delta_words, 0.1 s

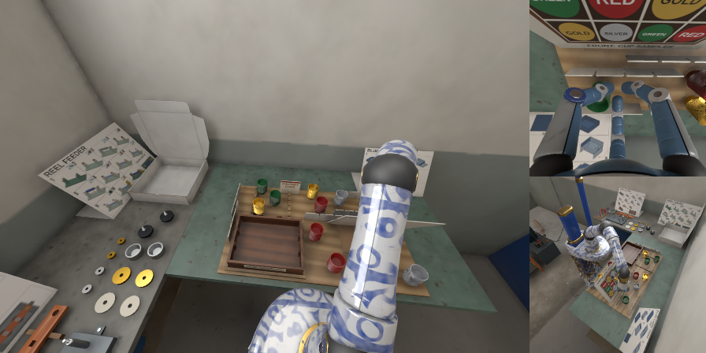R 452 623 505, 0 100 0, -82 0 58, 14, tips 0 -15 147, 13 7 146, -13 7 146. Base. Camera 1566, 0 68 73, 100 0 0

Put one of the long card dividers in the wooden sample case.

R down 1 near 1 open 1t500500500i500500500m500500500 B500500500
